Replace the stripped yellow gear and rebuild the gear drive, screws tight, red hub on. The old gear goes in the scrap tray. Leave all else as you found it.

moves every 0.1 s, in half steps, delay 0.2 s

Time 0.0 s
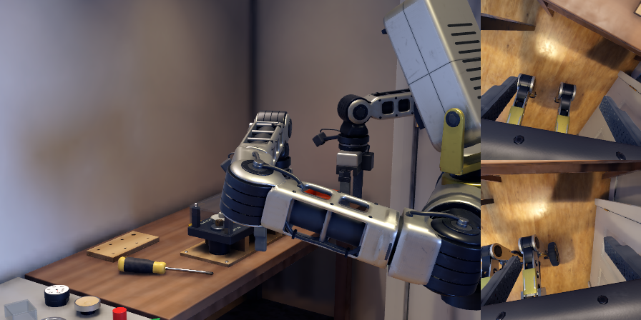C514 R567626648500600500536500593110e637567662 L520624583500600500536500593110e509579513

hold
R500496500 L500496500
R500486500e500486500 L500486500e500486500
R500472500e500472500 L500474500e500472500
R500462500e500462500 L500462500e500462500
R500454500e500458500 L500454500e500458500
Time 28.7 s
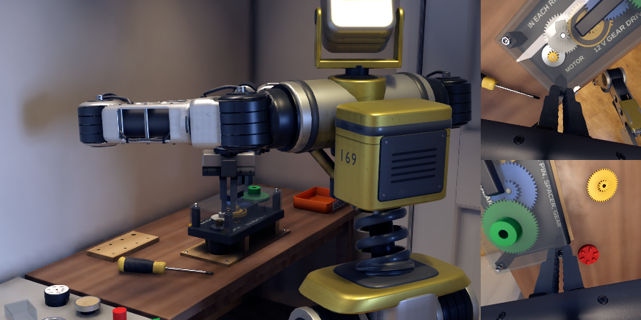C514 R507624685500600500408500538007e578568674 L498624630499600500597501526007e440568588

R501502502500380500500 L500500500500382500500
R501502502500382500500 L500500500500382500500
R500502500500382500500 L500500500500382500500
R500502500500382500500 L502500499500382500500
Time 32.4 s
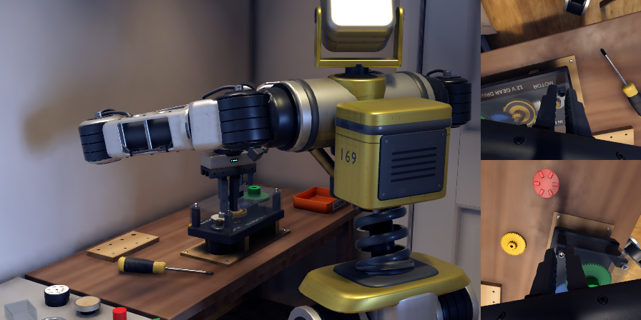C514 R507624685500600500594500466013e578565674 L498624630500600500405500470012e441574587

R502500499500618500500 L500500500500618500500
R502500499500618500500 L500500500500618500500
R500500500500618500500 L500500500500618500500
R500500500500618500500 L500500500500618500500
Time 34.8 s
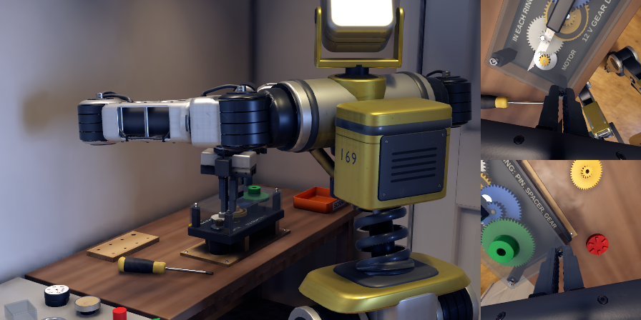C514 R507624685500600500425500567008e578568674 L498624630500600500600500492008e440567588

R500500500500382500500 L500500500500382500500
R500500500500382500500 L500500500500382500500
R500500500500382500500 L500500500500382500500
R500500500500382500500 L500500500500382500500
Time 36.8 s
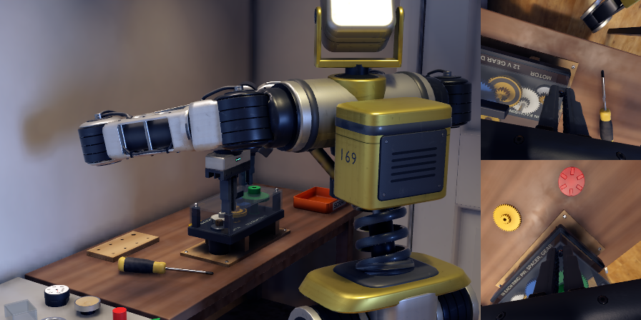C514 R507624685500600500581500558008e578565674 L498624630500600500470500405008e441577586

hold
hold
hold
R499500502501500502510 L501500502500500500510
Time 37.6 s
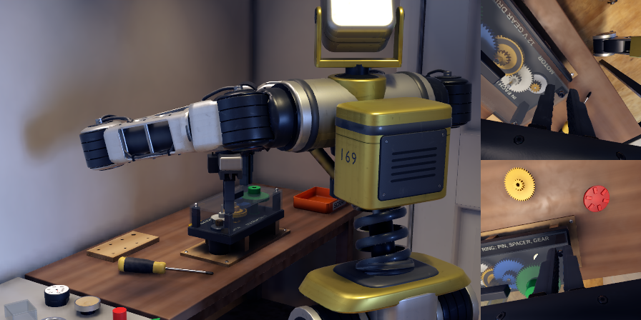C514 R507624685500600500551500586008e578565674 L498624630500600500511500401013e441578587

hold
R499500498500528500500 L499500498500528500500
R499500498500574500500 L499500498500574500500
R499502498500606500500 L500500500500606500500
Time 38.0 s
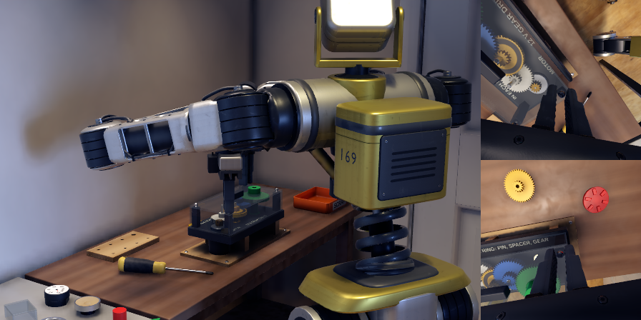C514 R507624685500600500553500585013e578565674 L498624630500600500508500400013e441578587

R500502500500616500500 L500502500500616500500
R500500500500618500500 L498502501500618500500e499484502
R500500500500618500500 L500500500500618500500
R500500500500618500500 L500500500500618500500
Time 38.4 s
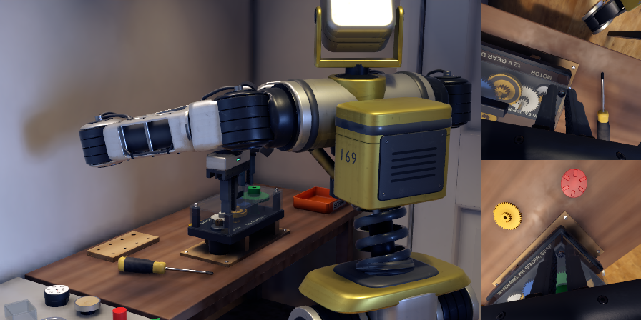C514 R507624685500600500598500522013e578565674 L498624630500600500435500424013e441575587

R500500500500618500500 L500500500500618500500
R500500500500618500500 L500500500500618500500
R500500500500618500500 L500500500500618500500
R500500500500618500500 L500500500500618500500
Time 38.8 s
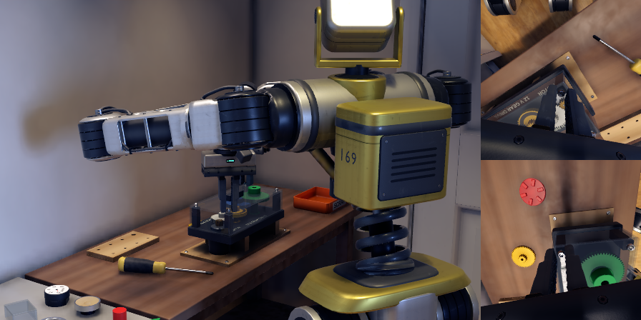C514 R507624685500600500578500437013e578566674 L498624630500600500400500503013e440573587

R500500500500618500500 L500500500500618500500e499484502
R500500500500618500500 L500500500500618500500
R500500500500618500500 L500500500500618500500
R500500500500618500500 L499500498500618500500
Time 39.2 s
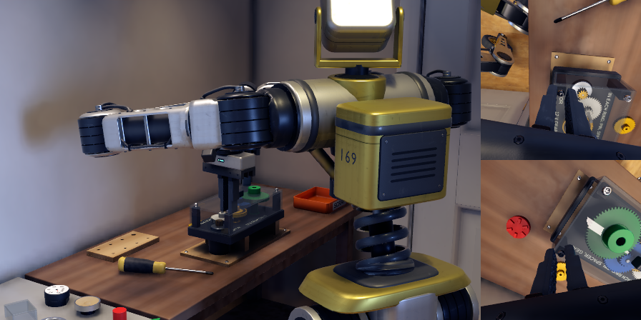C514 R507624685500600500500500400013e578566674 L498624631500600500441500580013e440571587

R500500500500618500500 L500500500500618500500
R500500500500618500500 L500500500500616500500
R500500500500618500500 L500500500500616500500
R502500499500618500500 L500500500498618501500
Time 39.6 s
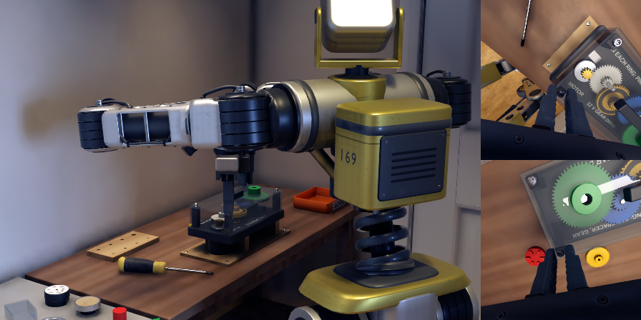C514 R507624685500600500421500438013e578567674 L498624630500600500526500597013e440569587

R500500500500616500500 L500500500498618501500
R500500500500616500500 L500500500500618500500e498484501
R500500500500618500500 L500500500500618500500
R500500500500618500500 L500500500500618500500
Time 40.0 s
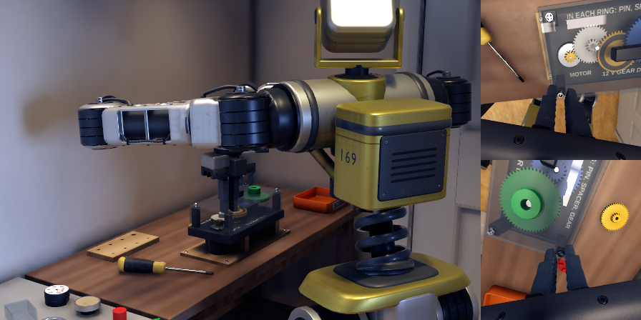C514 R507624685500600500402500522013e578568674 L498624630500600500591500541013e440567588

R500500500500618500500 L500500500500618500500
R500500500499592498487 L500500500500592500487
R500500500499544498500 L500500500500544500500
hold
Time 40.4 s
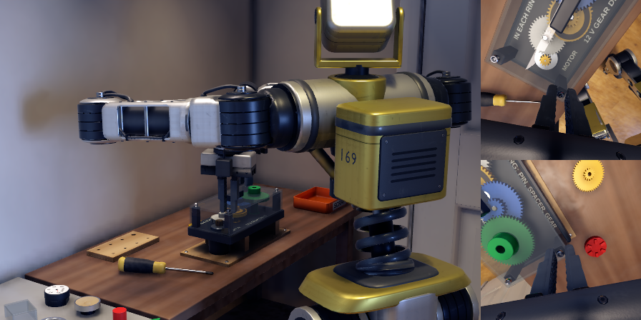C514 R507624685500600500454500589013e578569674 L498624630500600500590500456013e440566588

hold
hold
hold
hold
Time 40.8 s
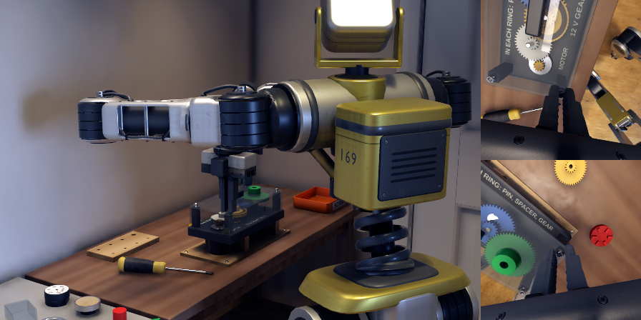C514 R507624685501600500464500593009e578569674 L498624630500600500585500447007e440566588

hold
R500500500501474502500 L500500500500474500500
R500500500501426502500 L500500500500426500500
R500500500500394500500 L500500500500394500500
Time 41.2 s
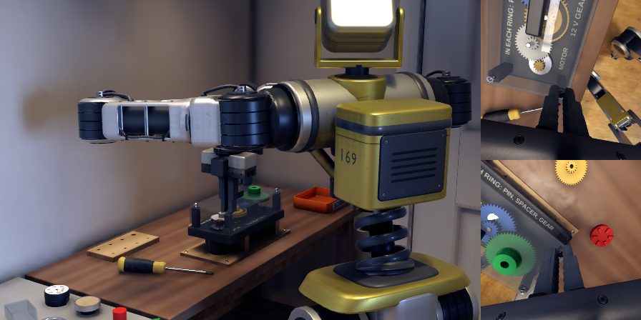C514 R507624685500600500457500590008e578569674 L498624630500600500589500454007e440566588

R500500500500384500500 L500500500500384500500
R500500500500382500500 L500500500500382500500e500502500
R500500500500382500500 L500500500500382500500
R500500500500382500500 L500500500500382500500
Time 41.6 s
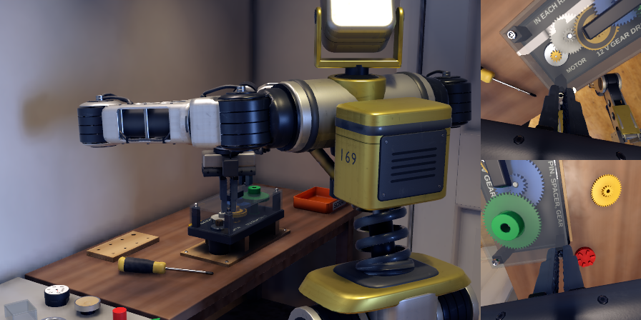C514 R507624685500600500404500527008e578568674 L498624630500600500593500536007e440567588

R500500500500382500500 L500500500500382500500
R500500500500382500500 L500500500500382500500
R500500500500382500500 L500500500500382500500
R500500500500382500500 L501500502500382500500
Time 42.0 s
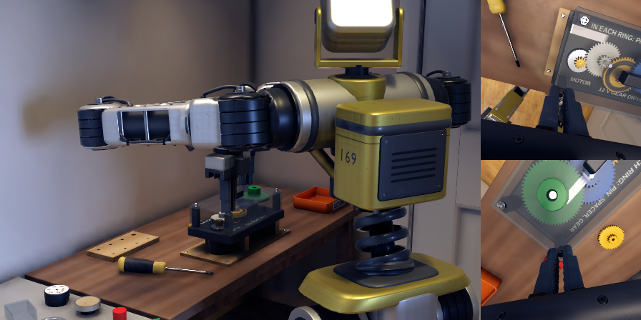C514 R507624685500600500419500442008e578567674 L498624630500600500530500595007e440569587

R500500500500382500500 L501500502500382500500e500502500
R500500500500382500500 L501500502500382500500
R500500500500382500500 L501500502502382499500
R500500500500382500500 L501500502502382501500
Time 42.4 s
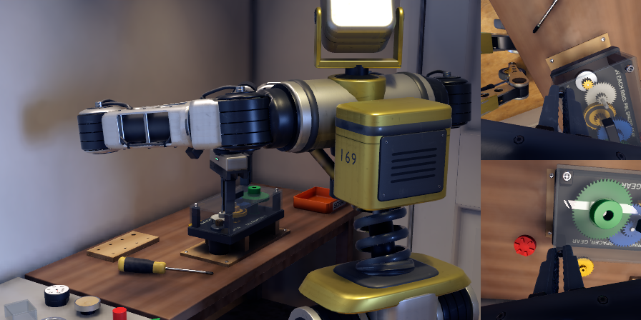C514 R507624685500600500495500400008e578566674 L498624630500600499444501583007e440571587

R500500500500382500500 L501500502501382502500
R500500500500382500500 L501500502500382500500
R501500502500382500500 L501500502500382500500
R501500502500382500500 L501500502502382499500e502504499
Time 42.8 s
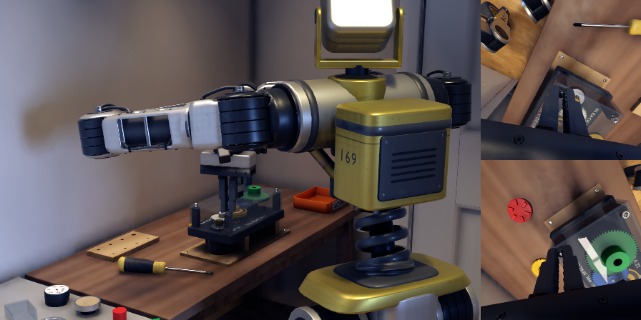C514 R507624685500600500575500434008e578566674 L498624630500600499400500508007e440573587

R501500502500382500500 L501500502502382499500
R501500502500382500500 L501500502500382500500
R501500502500382500500 L501500502500382500500
R501500502500384500500 L499500502500382500500
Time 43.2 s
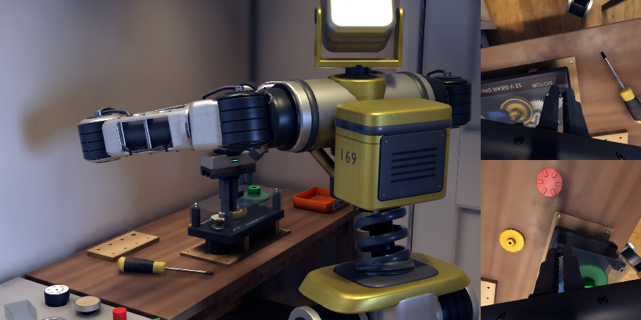C514 R507624685500600500598500517008e578565674 L498624630500600500431500427007e441575587

R500500500500384500500 L499500502500382500500
R500500500500408500500 L499500502500410500500
R500500500500456500500 L499500502500456500500
hold
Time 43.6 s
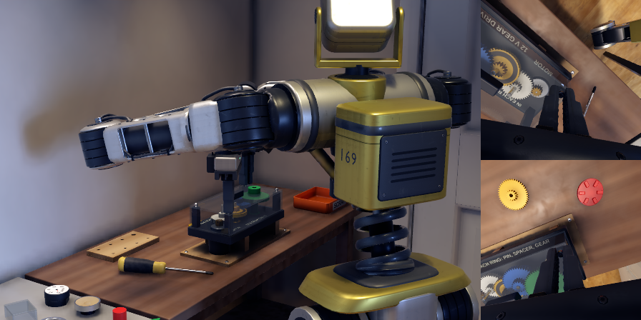C514 R507624685500600500555500583008e578565674 L498624630500600500506500400007e441578586

hold
R500500500500500500510 L498500501501502502510
R500500500500500500505 L498500501501502502505
hold
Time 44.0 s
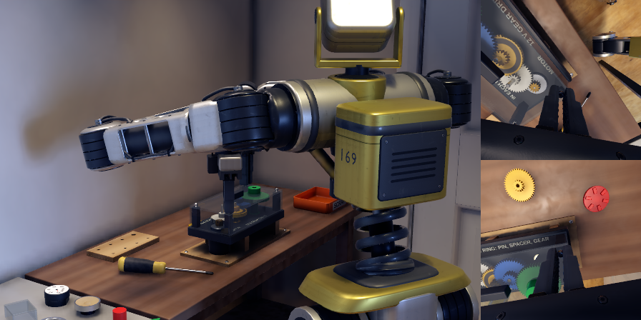C514 R507624685500600500551500586013e578565674 L498624630500600500511500401013e441578586

L500500500500500500500
R500500500500508500500 L502500499500508500500
R500502500500550500500 L502500499500550500500
R500502500500594500500 L500500500500594500500e496484501
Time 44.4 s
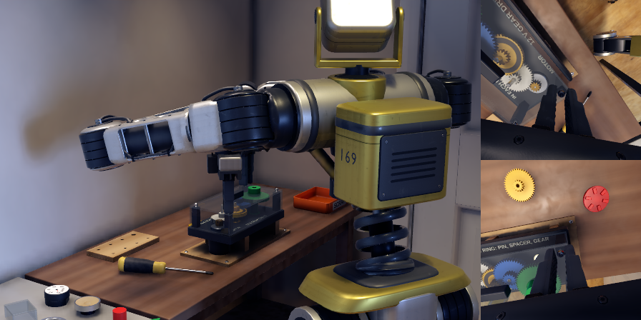C514 R507624685500600500553500585013e578565674 L498624630500600500509500400012e441578587

R500500500500612500500 L500500500500614500500
R500500500500616500500 L500500500500618500500
R500500500500618500500 L500500500500618500500
R498500501500618500500 L500500500500618500500
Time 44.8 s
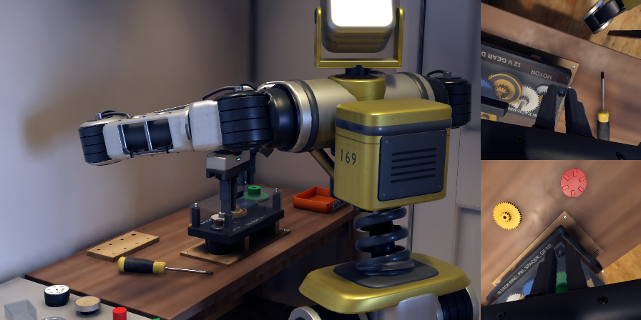C514 R507624685500600500598500522013e578565674 L498624630500600500435500424012e441575587

R498500501500618500500 L500500500500618500500
R500500500500618500500 L500500500500618500500
R502500499500618500500 L500502500500618500500e498486501
R500500500500618500500 L500500500500618500500
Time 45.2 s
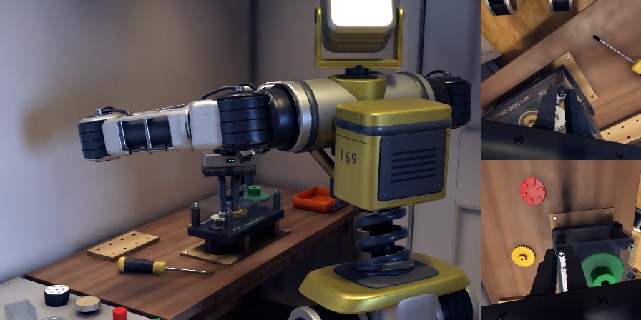C514 R507624685500600500578500438013e578566674 L498624630500600500400500504012e440574587

R500500500500618500500 L498500501500616500500
R500502500500618500500 L500500500500616500500
R500500500500618500500 L500500500500618500500
R500500500500618500500 L500500500500620500500
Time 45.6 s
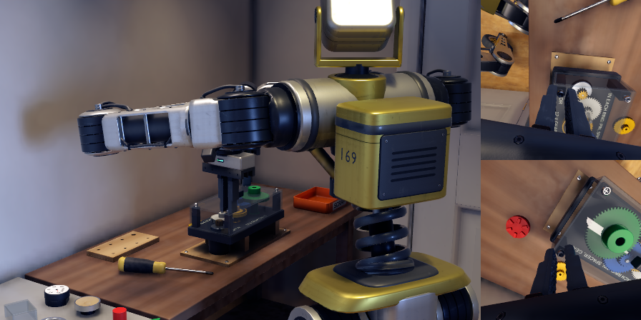C514 R507624685500600500500500400013e578566674 L498624630500600500440500580012e440571587

R500500500500618500500 L500500500500618500500
R500500500500618500500 L500500500500618500500
R500500500500618500500 L500500500500618500500e501486504
R500500500500618500500 L500500500500618500500
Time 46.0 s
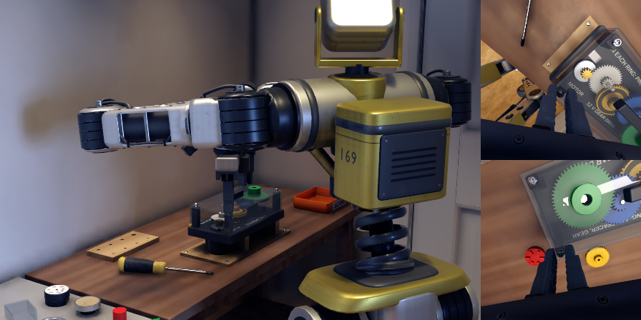C514 R507624685500600500422500438013e578567674 L498624630500600500526500597012e440570587

R500500500500618500500 L500500500500618500500
R500500500500618500500 L500500500500618500500
R500500500500618500500 L500500500500618500500
R500500500500618500500 L500500500500618500500
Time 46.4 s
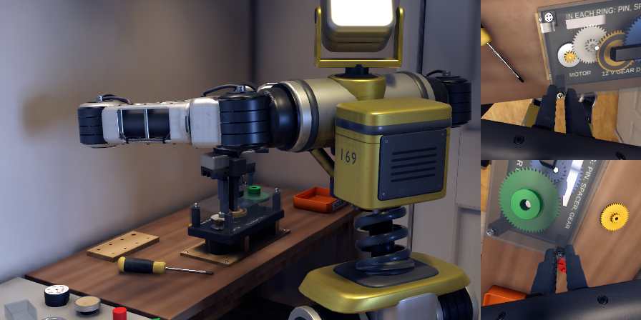C514 R507624685500600500403500523013e578568674 L498624630500600500592500540012e440568588

R500500500500618500500 L500500500500616500500
R500500500500608500487 L500500500500608500487
R500500500500568500500 L500500500500568500500e501490502
L500500500500524500500
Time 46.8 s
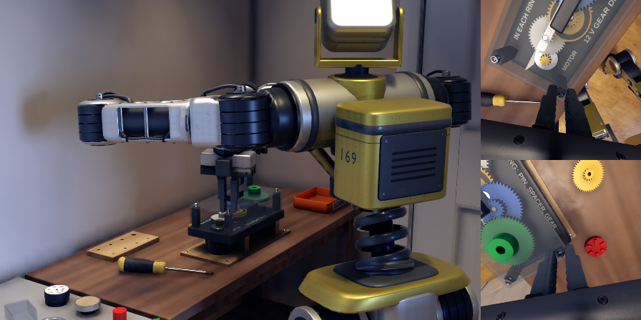C514 R507624685500600500454500589008e579569674 L498624630500600500590500456008e440567588

hold
R500500500500492500500 L500500500500492500500
R500500500500450500500 L500500500500450500500
R500500500500406500500 L500500500500406500500
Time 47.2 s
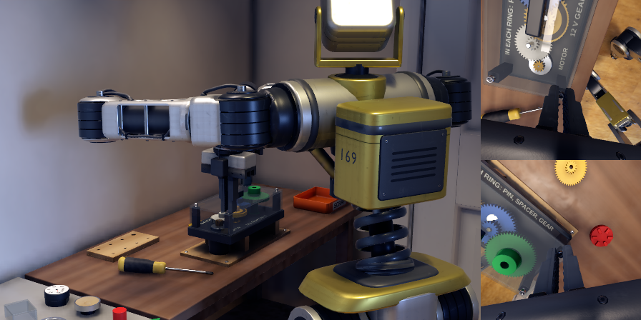C514 R507624685500600500462500592008e578569674 L498624630500600500586500449008e440566588

R500500500500386500500 L500500500500386500500
R500500500500382500500 L500500500500382500500
R500500500500382500500 L500500500500382500500
R500500500500382500500 L500500500500382500500e500502500
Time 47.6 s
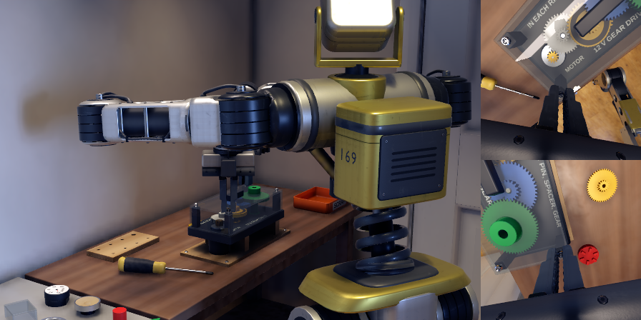C514 R507624685500600500407500538008e579568674 L498624630500600500597500526008e440568587

R500500500500382500500 L500500500500382500500
R500500500500382500500 L502500499500382500500
R500500500500382500500 L502500499500382500500
R500500500500382500500 L502500499500384500500
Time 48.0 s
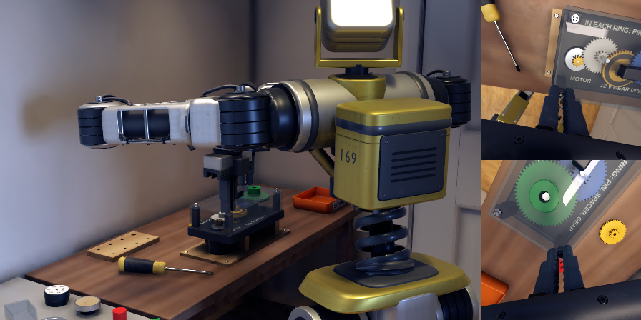C514 R507624685500600500413500451008e579567674 L498624630500600500540500592008e440569587

R500500500500382500500 L502500501500384500500
R500500500500382500500 L502500501499382498500e502504501
R500500500500382500500 L502500501501382498500
R500500500500382500500 L502500501502382499500
